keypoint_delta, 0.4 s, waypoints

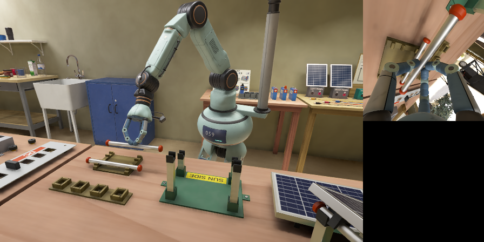R -175 313 664, -14 83 -54, -21 -56 -80, 10, tips 0 -18 146, 8 8 143, -8 8 143. Base. Camera 416, 0 32 95, 100 -1 0

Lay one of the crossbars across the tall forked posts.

R608456427489476465495483485t500509496i497495497m503495497 B500500500
